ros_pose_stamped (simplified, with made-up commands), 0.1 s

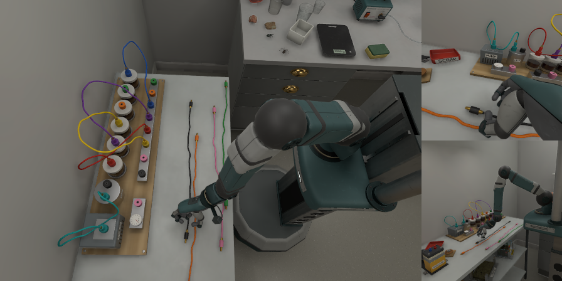R 506 229 39, 5 51 -86, 97 -23 -8, 16, tips 17 25 107, 17 69 108, 6 44 75. Base. Camera 477 358 994, -5 -44 -90, -100 -1 6
pose: {position: {x: 0.5057, y: 0.2286, z: 0.0390}, orientation: {x: -0.764, y: -0.588, z: -0.181, w: 0.193}}
gripper: {position: 0.0158}
thumb: {thumb_x: 0.0173, thumb_y: 0.0255, thumb_z: 0.1066}
index: {index_x: 0.0171, index_y: 0.0688, index_z: 0.1080}
middle: {middle_x: 0.0064, middle_y: 0.0438, middle_z: 0.0748}
base: {forward: 0.0000, left: 0.0000, turn_left: 0.000}

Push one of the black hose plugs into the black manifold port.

pose: {position: {x: 0.5042, y: 0.2346, z: 0.0313}, orientation: {x: -0.761, y: -0.596, z: -0.166, w: 0.194}}
gripper: {position: 0.0162}
thumb: {thumb_x: 0.0171, thumb_y: 0.0248, thumb_z: 0.1064}
index: {index_x: 0.0171, index_y: 0.0687, index_z: 0.1080}
middle: {middle_x: 0.0064, middle_y: 0.0438, middle_z: 0.0749}
